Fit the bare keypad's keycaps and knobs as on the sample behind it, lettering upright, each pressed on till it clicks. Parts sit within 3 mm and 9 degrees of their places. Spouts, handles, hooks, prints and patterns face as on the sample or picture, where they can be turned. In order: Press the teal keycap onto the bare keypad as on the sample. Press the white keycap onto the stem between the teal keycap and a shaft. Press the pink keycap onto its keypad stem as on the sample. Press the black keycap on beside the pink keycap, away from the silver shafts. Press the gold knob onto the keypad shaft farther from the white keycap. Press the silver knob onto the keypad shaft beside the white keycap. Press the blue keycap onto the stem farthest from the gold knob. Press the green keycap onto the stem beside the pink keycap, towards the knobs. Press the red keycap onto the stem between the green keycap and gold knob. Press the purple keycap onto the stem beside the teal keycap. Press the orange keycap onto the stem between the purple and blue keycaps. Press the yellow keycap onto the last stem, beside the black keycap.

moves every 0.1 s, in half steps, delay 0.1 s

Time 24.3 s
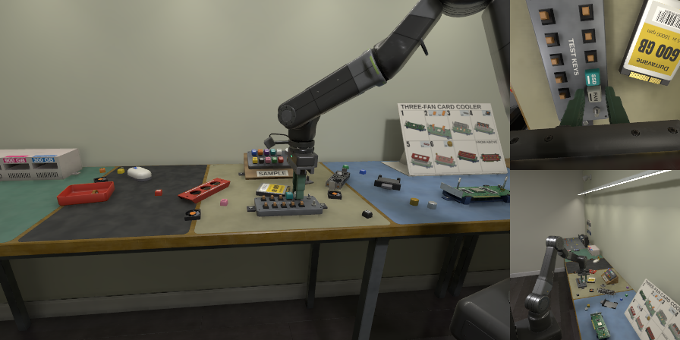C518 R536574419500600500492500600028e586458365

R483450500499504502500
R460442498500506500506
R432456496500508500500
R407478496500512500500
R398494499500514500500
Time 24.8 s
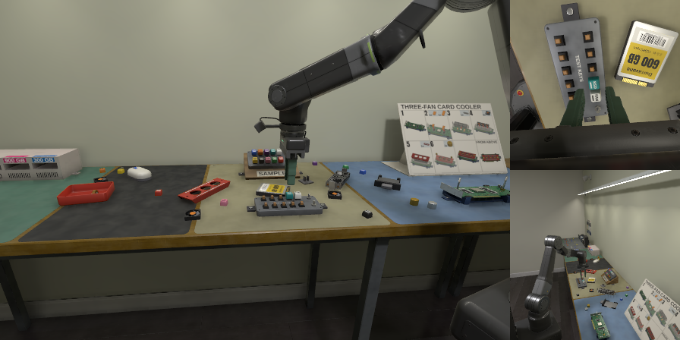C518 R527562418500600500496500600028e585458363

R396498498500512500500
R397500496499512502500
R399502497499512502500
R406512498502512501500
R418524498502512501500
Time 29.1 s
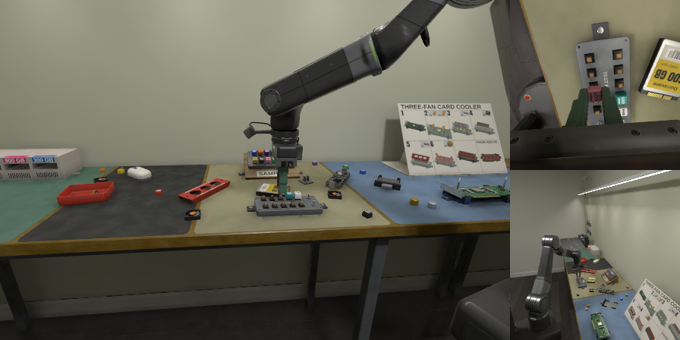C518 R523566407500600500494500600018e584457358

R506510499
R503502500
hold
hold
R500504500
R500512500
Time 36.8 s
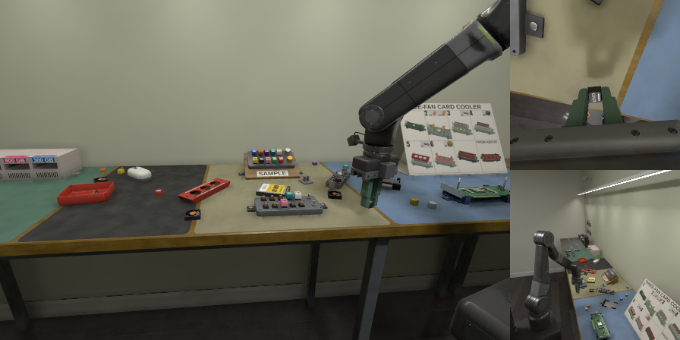C518 R578571401500600500592500539018e614443351

R472470502500536500500
R464476502500536500500
R459482503500536500500
R458488504500536500500
R456494503500536500500
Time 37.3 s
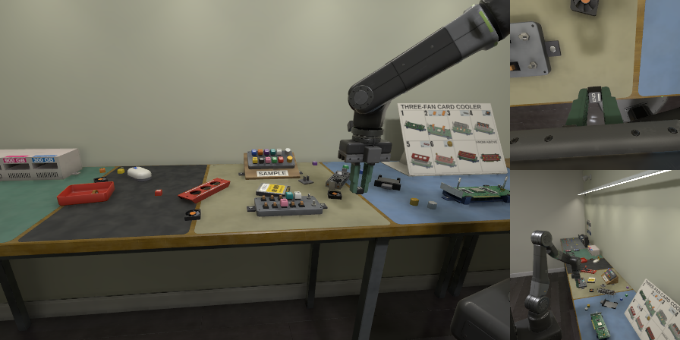C518 R570562402500600500600500507018e614442349

R456496503500536503500
R457498502500536503500
R457500502500536500500
R456500503500536500500
R456500503500536500500
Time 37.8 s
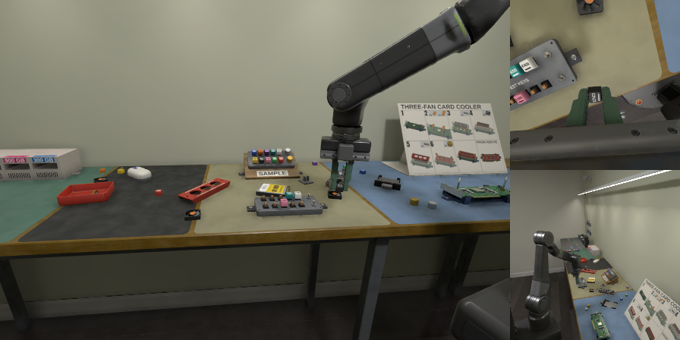C518 R557562403500600500596500472018e607445351

R456498503499536502500
R456498503499536502500
R456498503502536501500
R457500502502536501500
R459498503500536500500
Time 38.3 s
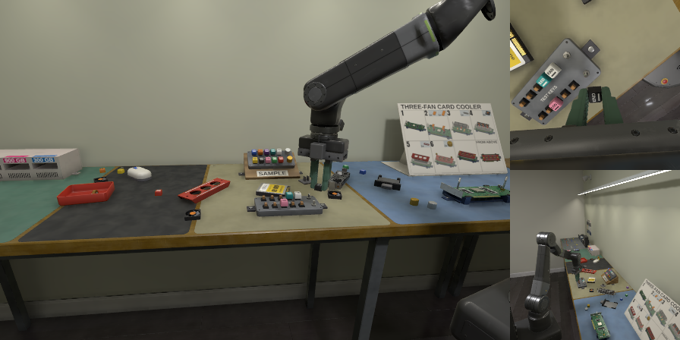C518 R545562404500600500581500441018e599448353

R458498504500538500500
R456498503499538502500
R457500502499536502500
R457500502502536501500
R457502502502536501500
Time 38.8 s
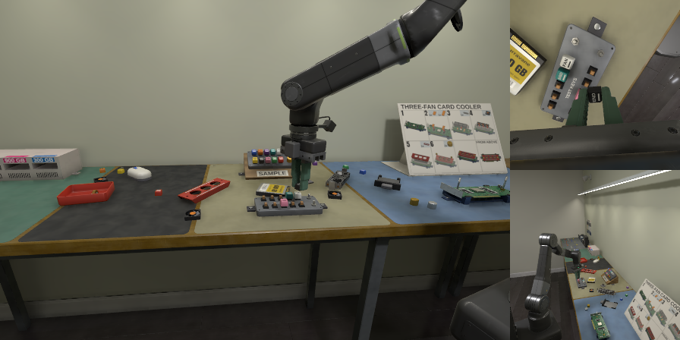C518 R532562405500600499555500416018e592452355

R459506503500536500500
R461512504500536500500
R463518503500536500500
R472524502500534503500
R484524501500526503500
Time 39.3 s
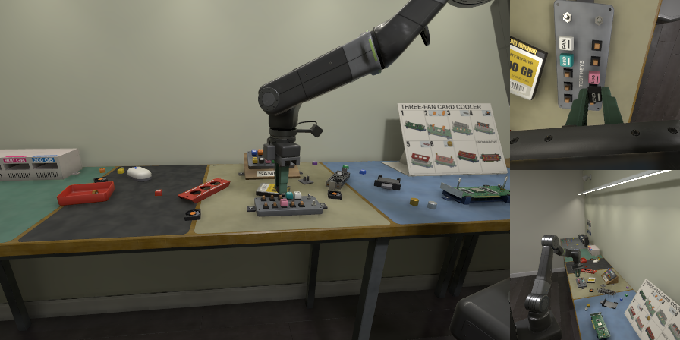C518 R520565406501600500523500403018e583457358

R493518500500516500500
hold
R503502500
hold
hold
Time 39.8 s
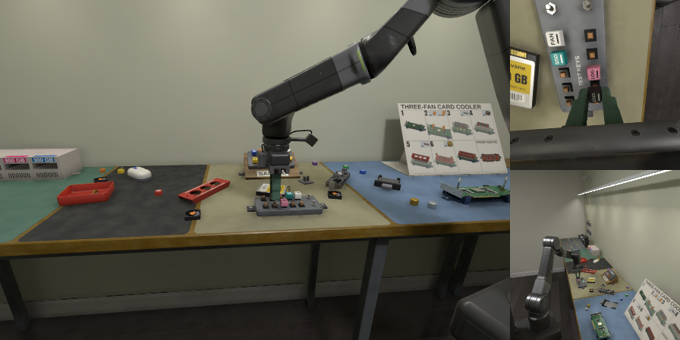C518 R518569406500600500509500400018e579460359

hold
hold
hold
R504496498
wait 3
R501506498
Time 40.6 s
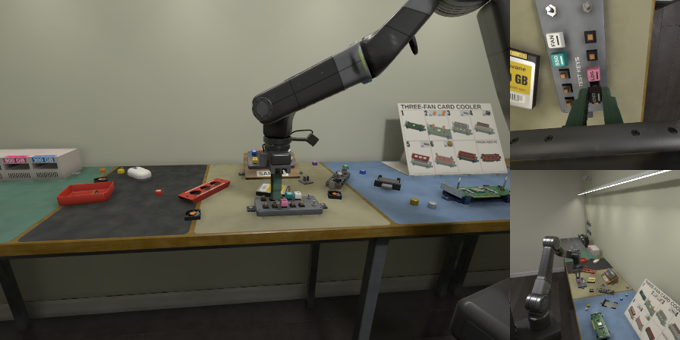C518 R518569406500600500510500400018e580459359

R501512498
R500512500
R500510500
R503510500
R503510500
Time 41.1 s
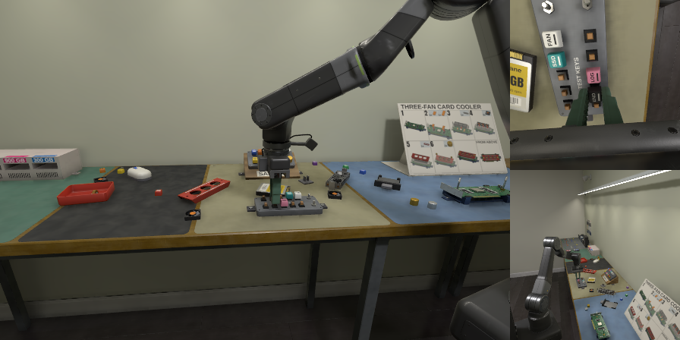C518 R518572406500600500510500400018e578461359

R503512500500502500500
R503516500
R503518500
R503520500
R503520500
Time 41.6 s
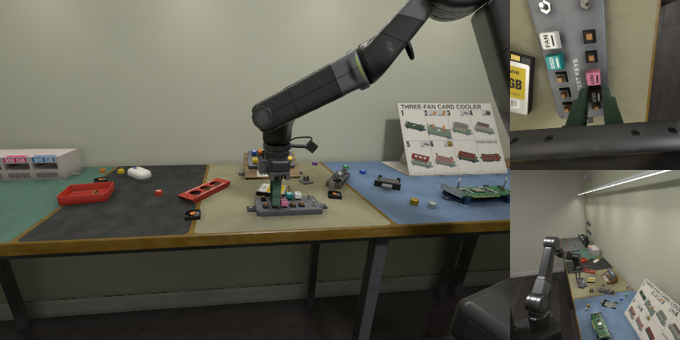C518 R518573406500600500509500400018e578461360

hold
hold
R503506500
R503500500500500500510
R503498500
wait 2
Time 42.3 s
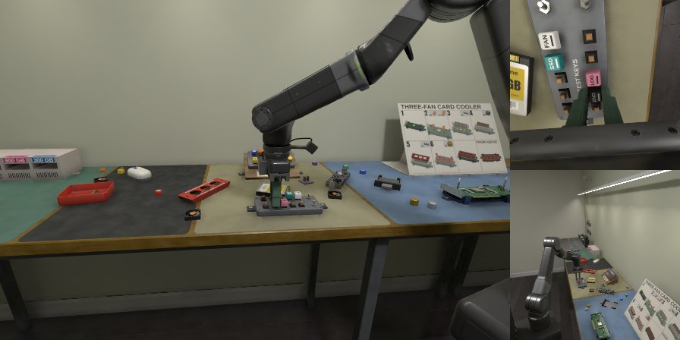C518 R518574406500600500509500400018e578461360

hold
hold
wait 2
R501484498
R506468499
R523450502
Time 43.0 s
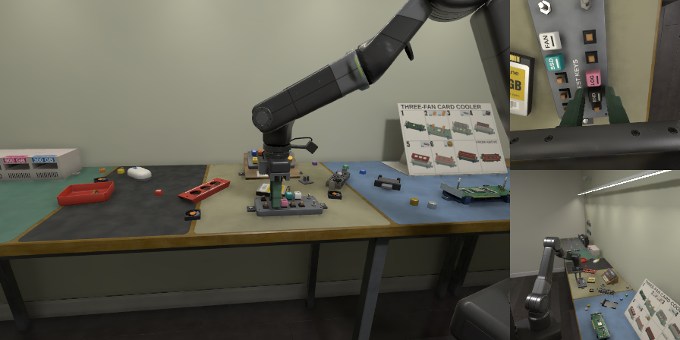C518 R518573406500600500509500400028e578461359

R548442505500500500506
R577456508
R600478511
R608492513
R608496513
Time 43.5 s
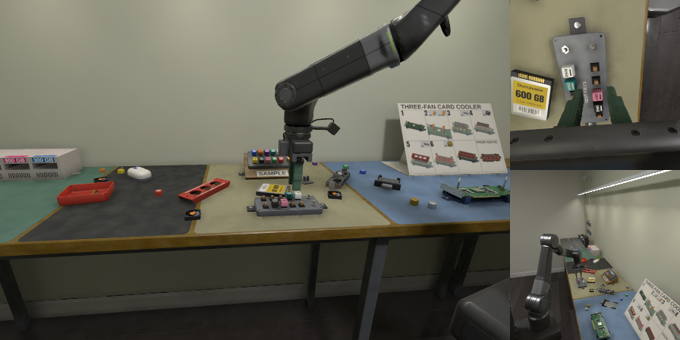C518 R534562408500600500509500400034e592452357

R610498514
R610500514
R608500513
R608498513
R608498513
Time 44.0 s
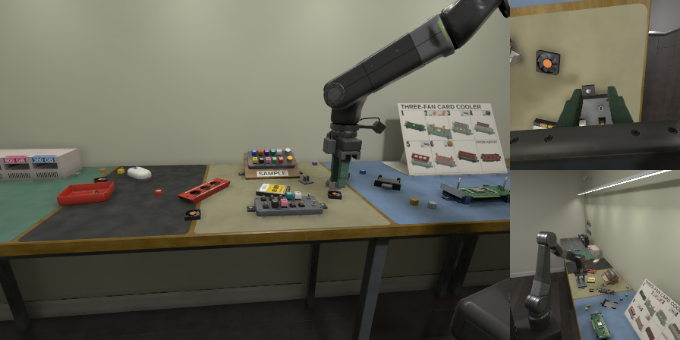C518 R563562412500600500509500400034e608445355

R608500513
R610500514
R609498516
R607500514
R606502513
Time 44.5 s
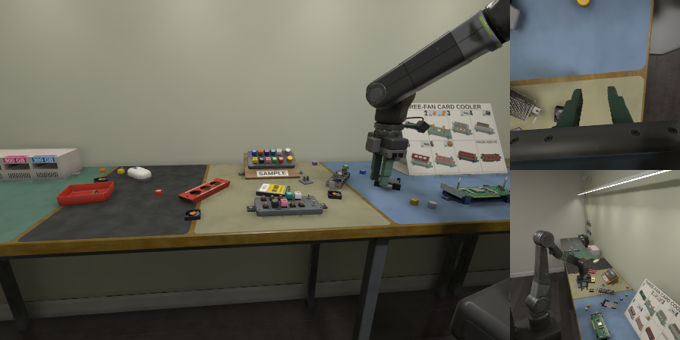C518 R593562416499600500509500400034e622442352

R601510513
R591518513
R569530510
R544538507
R522532503
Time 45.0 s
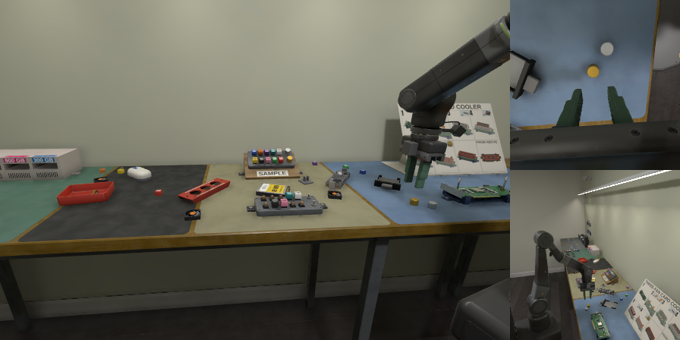C518 R618566419499600500509500400034e628441354

R507522500
R500510500
hold
hold
hold
R501500498
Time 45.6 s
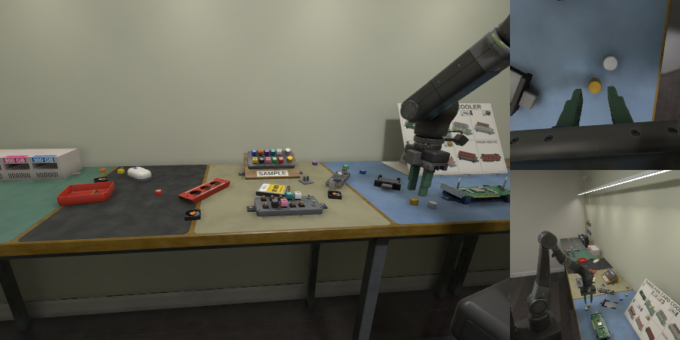C518 R621571419500600500509500400034e627443359

hold
R498502499
hold
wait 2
R501512498
R501524498
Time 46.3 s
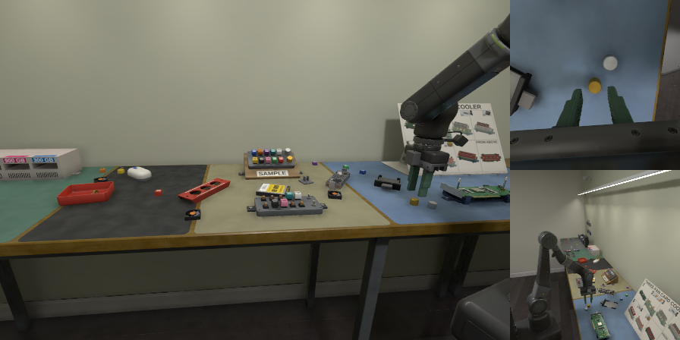C518 R621572419500600500509500400034e627443359

R501530498
R500530500
R500522500
R501514498
R501506498
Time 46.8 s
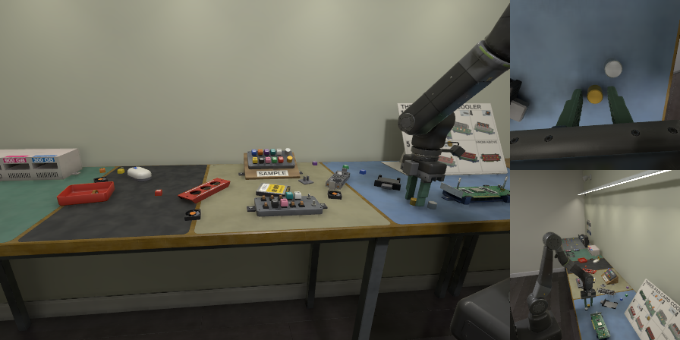C518 R621579419500600500509500400034e625445365

hold
hold
R500500500500500500466
hold
hold
R500498497
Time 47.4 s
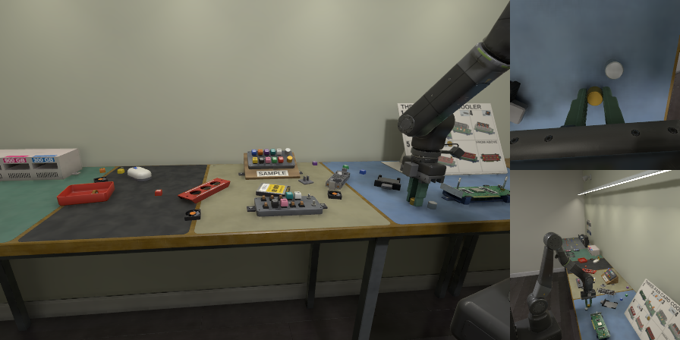C518 R621580419500600500509500400020e624445366

hold
hold
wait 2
R501486498
R498468499
R491442499
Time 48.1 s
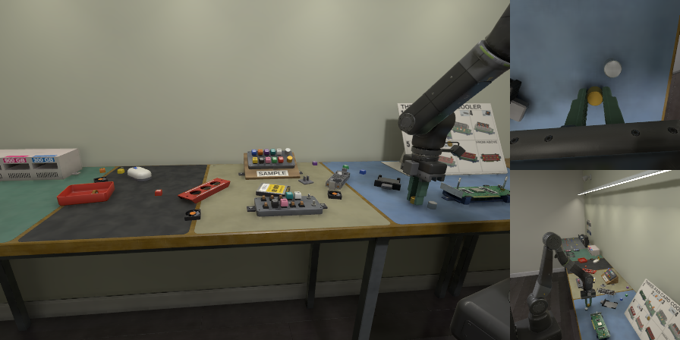C518 R621578419500600500509500400020e625445365

R478424497
R448432490
R416454487
R398478485
R394492484
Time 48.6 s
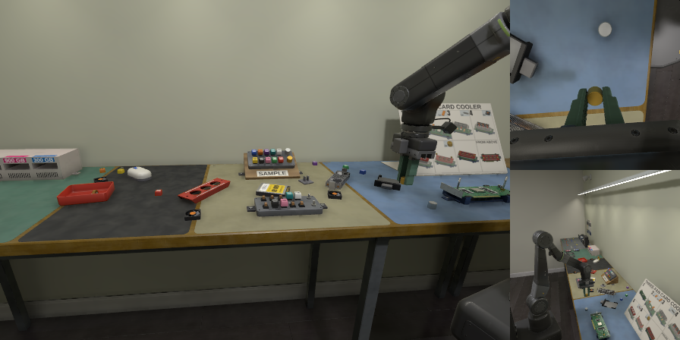C518 R607562417501600500509500400020e627441352

R391500484
R392500483
R392500483
R391500484
R391502484
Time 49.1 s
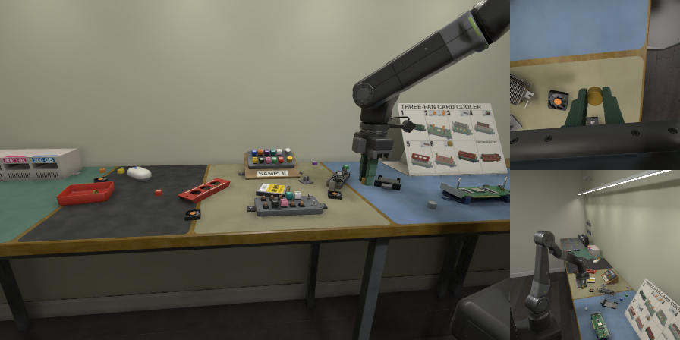C518 R577562413501600500509500400020e617443353

R394502484
R398506485
R407510486
R429520489
R451528493
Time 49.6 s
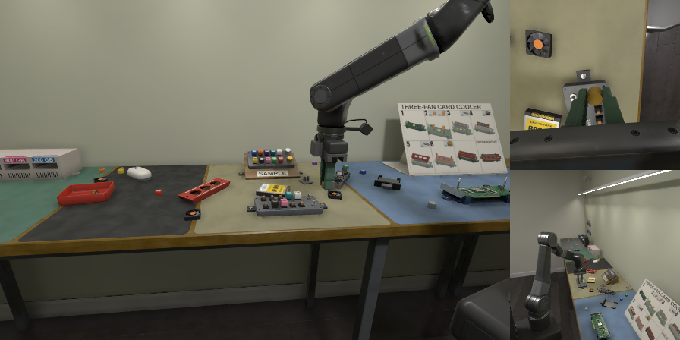C518 R550563409501600500509500400020e602448356

R473526496
R491520499
R500510500
hold
hold
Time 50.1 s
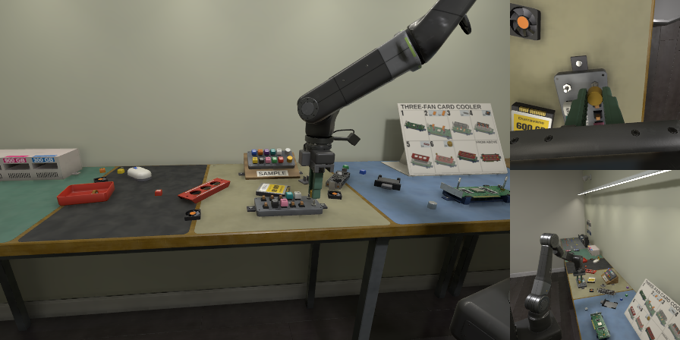C518 R544569408500600500509500400020e595451358

hold
R503498500500498500500
R503502500
R504508498
R504512498
R503512500
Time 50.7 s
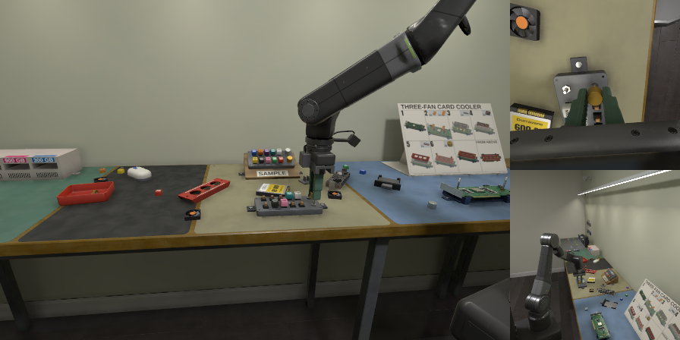C518 R545570408500600500510500400020e595451358

R503512500
R503510500
R501510498
R501512498
R501512498
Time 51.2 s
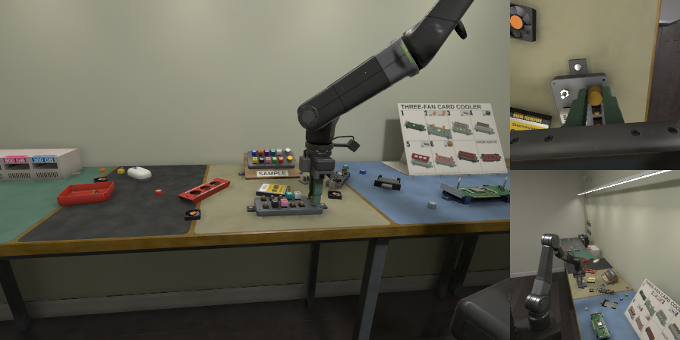C518 R545573408500600500510500400020e593452359

R501514498
R501514498
R501516498
R501518498
R501520498
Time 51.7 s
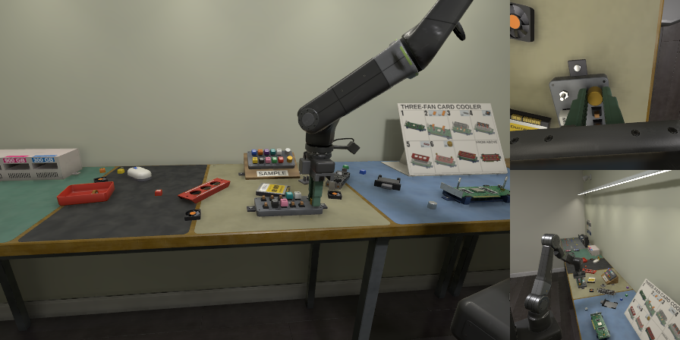C518 R545574408500600500510500400020e592453360

hold
hold
R501510498
R501502498500500500510
R501500498
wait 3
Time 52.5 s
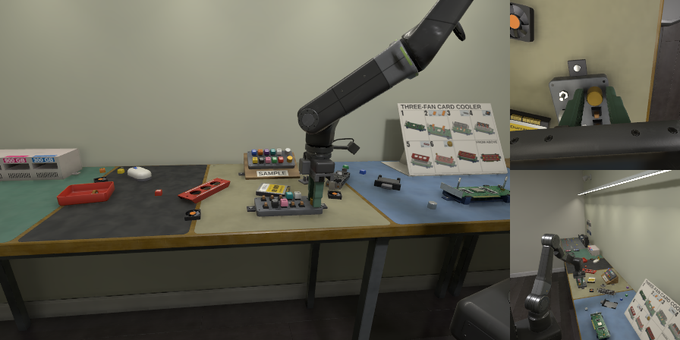C518 R545575408500600500510500400030e592453359

hold
R503498500
hold
R504496501
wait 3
R501486498
R504470501
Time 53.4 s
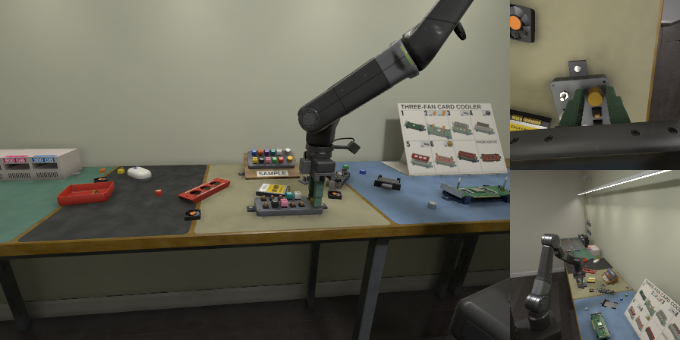C518 R545574408500600500510500400030e593452359

R519452501
R538442502500500500504
R567452503
R593474504
R604490505
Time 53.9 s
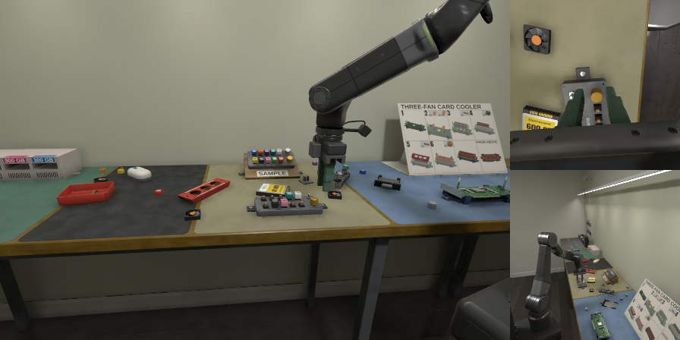C518 R553563409500600501510501400031e603447355

R605496508
R605500508
R606500506
R604500505
R604500505
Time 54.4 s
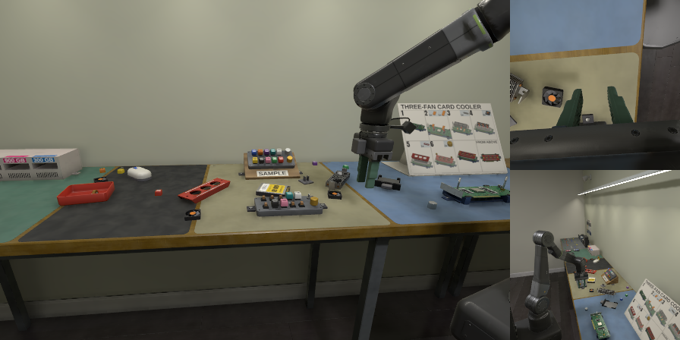C518 R582562411499600500510500400034e618442351

R605500508
R605498508
R603500507
R603504507
R596512506
